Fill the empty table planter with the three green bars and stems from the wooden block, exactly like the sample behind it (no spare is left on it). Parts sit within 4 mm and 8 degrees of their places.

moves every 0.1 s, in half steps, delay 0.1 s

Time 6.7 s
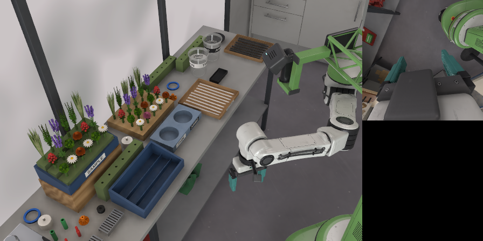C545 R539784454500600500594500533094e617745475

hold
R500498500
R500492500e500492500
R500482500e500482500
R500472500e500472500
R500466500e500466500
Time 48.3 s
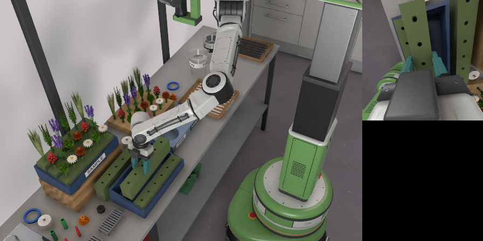C545 R438828508490598483414500551048e518733523

R500510496496500502500
R500516502494500503500
R502522502494500503500
R500524502
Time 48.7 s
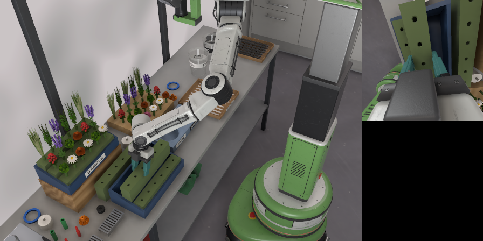C545 R438831508489598481414500551048e518735524

R502526502
R500526502
R500524502
R500520502
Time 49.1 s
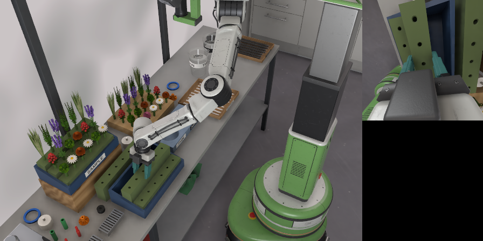C545 R438837508488597479414500551048e517738526

R502520500
R502522502
R502520502e495510507
R500518502e492506505
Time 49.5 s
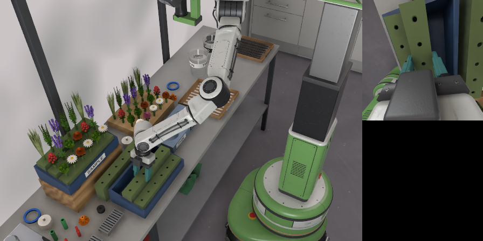C545 R438842508488597479414500551048e516742527

R500512502e494506505
Re498502502
R500500500
hold
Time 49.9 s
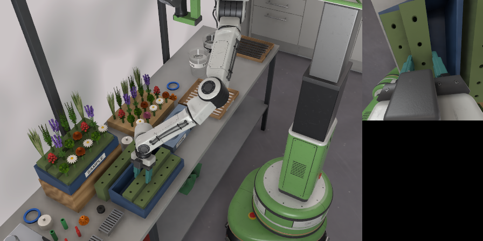C545 R438844508488597479414500551048e515743528

hold
R500500500500500500510
R500500500500500500509
hold
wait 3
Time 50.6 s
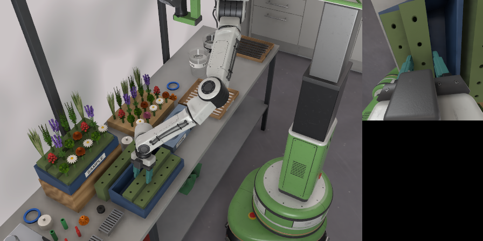C545 R438845508488597479414500551056e515743528

hold
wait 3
R500478500
R498456504
R492442523
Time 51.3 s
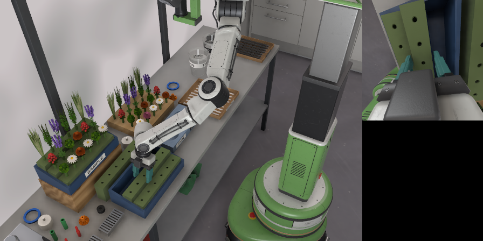C545 R438842509488597479414500551057e515742528

R483444548e497466486
R474460573e479474494
R469480588e466486504
R466490596e459498510
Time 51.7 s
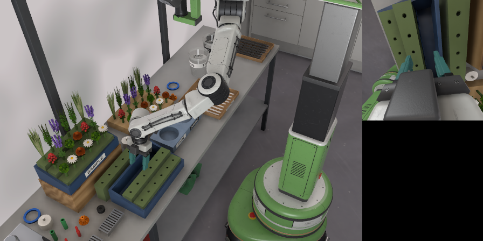C545 R434832520488597479414500551057e515735525

R464490596500498500500e455502515
R466490594e452506519
R467490590e452504521
R474496573e460504518
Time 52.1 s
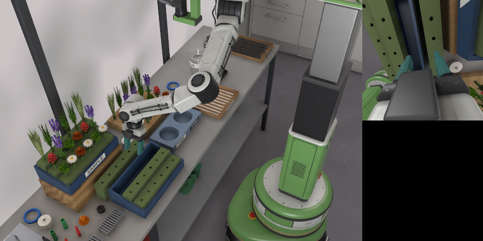C545 R427830539488597479414500550057e506736528

R481502552
R491504527
hold
hold
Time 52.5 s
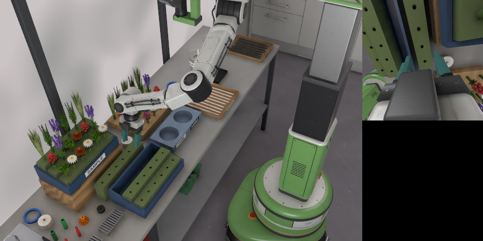C545 R424830549488597479414500550057e499737531

hold
R500502500
R500508500
R500512500
R502512502
R502510502
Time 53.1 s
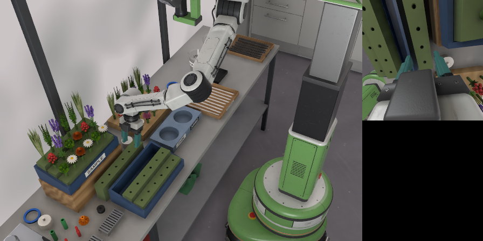C545 R424832549488597479414500550057e499738532

R500510500
R500512500500498500500
R500512500
R500510500
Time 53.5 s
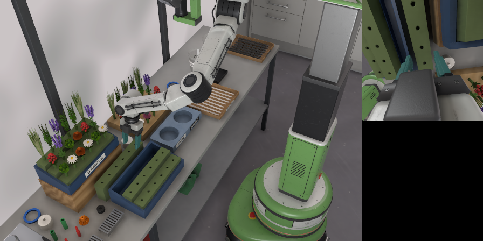C545 R424834549488597479413500550057e499739532

R500510500
R500512500
R500512500
R500512500
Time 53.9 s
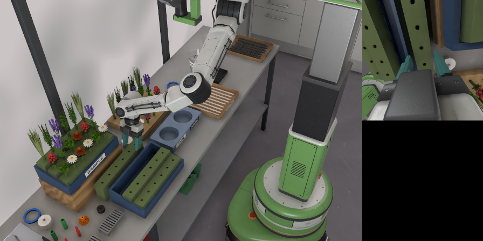C545 R424837549488597479413500550057e498741533

R502510500
R502510500
R500512500
R500512500
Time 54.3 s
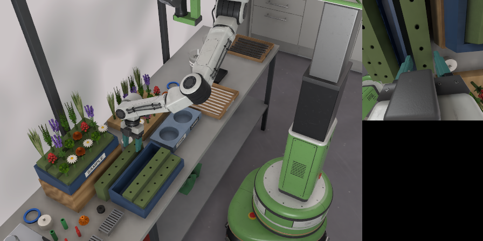C545 R424839549488597479413500550057e498742534

R500512500
R500508500
hold
R500500500
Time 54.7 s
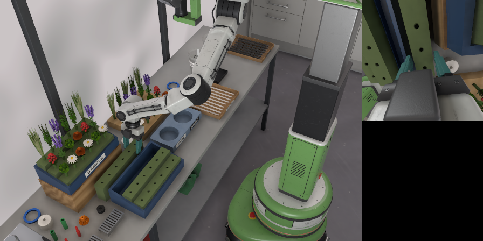C545 R424842549488597479413500550057e498744535

R500500500500500500493
hold
hold
hold
R500500500500500500493
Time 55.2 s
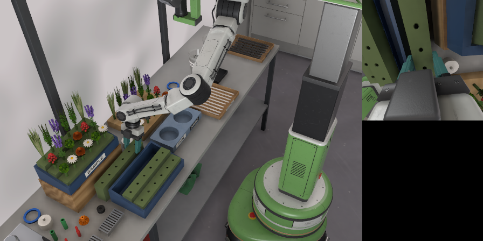C545 R424842549488597479413500550050e498744535

hold
hold
hold
R500480500500500500493e499484492
R500462500500500500504e502472486
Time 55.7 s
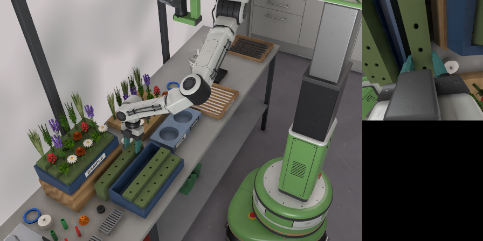C545 R424842549488597479413500550048e498744535

R500442498e506464479
R500436500e508464479
R500430500e508462479
R500432500e506462481
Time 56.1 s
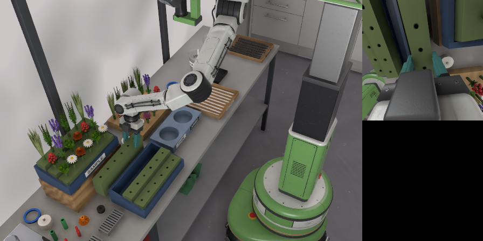C545 R424830549489597480413500550048e499738532

R500432500e506462483
R500434500e504464485
R500444498e505468487
R500460500e501476492
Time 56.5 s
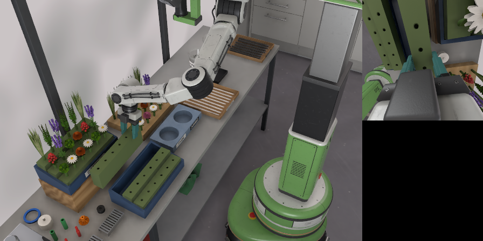C545 R424817549489597480413500550048e500730528

R500478500
hold
hold
R516498496
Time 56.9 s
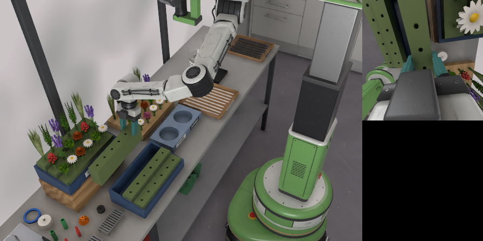C545 R424813549489597480413500550048e501727527

R535498490500502500500
R551498486502502500500
R559498484
R561496485502500500500e556490480
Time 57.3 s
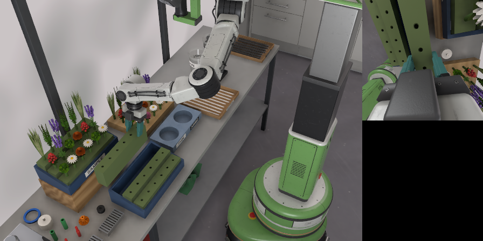C545 R432813547489598481414500551048e506727525

R561496485502500498500e552486482
R551498486502502498500e543490487
R537498490502502498500e535492490
R520498496
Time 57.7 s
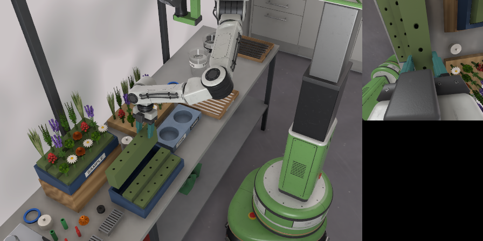C545 R442812544490598483414500551048e518725521

hold
hold
hold
R500514498
R500528498
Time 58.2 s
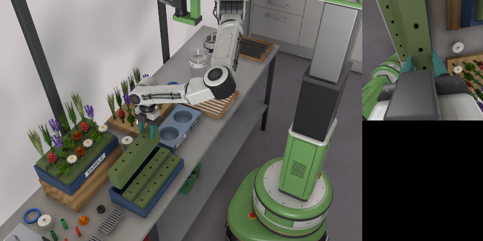C545 R444812544490598484414500551048e520724520

R500534500
R500530500
R498520496498500502500
R495512492
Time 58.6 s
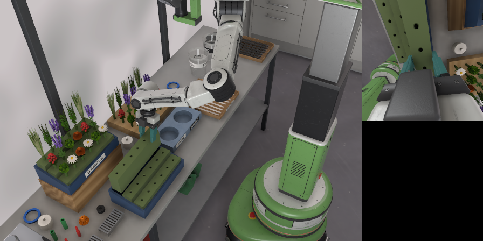C545 R444819544490598484414500552048e519728522

R498510496496500502500
R500514502494500505500
R502516502492500505500
R502518502
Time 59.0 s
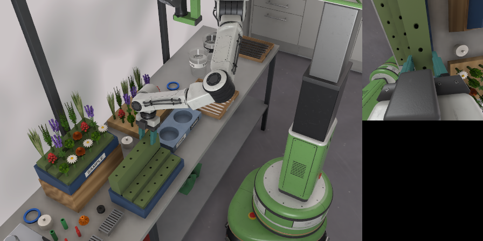C545 R444822543489598482414500551048e519730522

R500522500e492508505
R500526500e490510505
R500526502
R498524502
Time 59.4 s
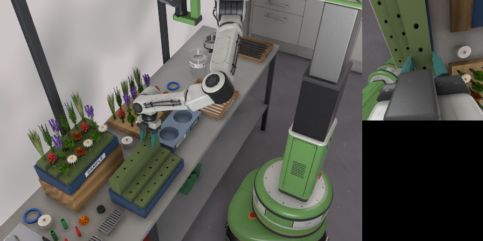C545 R444827543488597480414500551048e518733523

R498524502
R500524502
R500522502
R500518500
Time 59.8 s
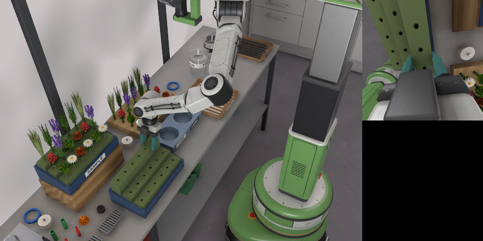C545 R444832544488597480414500551048e518736525

R500518500
R500520500
R500520502
R500518502
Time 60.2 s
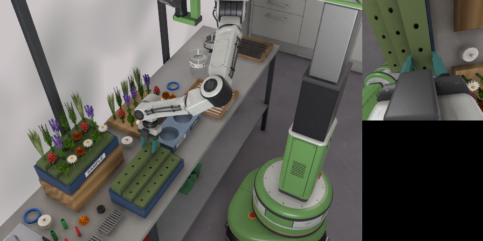C545 R444837544488597480414500551048e517739526

R502512500
R502504500498500500500
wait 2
R500500500500500500512
hold
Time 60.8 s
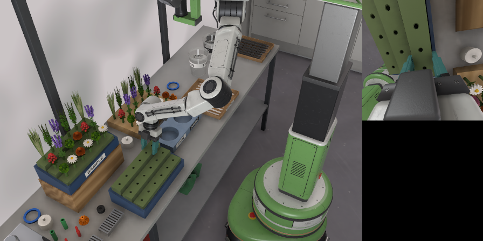C545 R444839544488597480414500551048e517741527

hold
hold
hold
hold
hold
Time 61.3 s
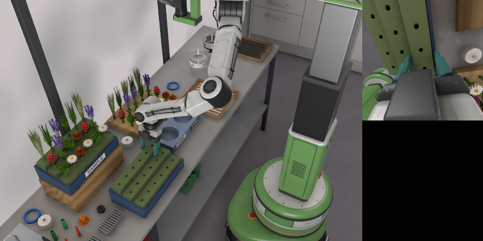C545 R444840544488597479414500551060e517741527

hold
R500476500
R498452502500500500493e500468486
R491442509500504500500e491462487
R480448520500512500500
